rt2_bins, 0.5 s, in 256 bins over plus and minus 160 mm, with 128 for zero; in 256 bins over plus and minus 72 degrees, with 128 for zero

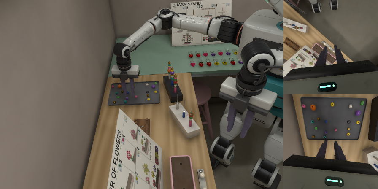R 422 -564 81, -1 1 -100, -53 85 1, 29. L 520 20 298, 0 0 -100, 0 100 0, 30. Base. Camera 1020 138 864, -53 -54 -66, -66 75 -9

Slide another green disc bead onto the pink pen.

0 133 59 104 129 128 124 197 128 128 128 128 128 128 195 128 128 128
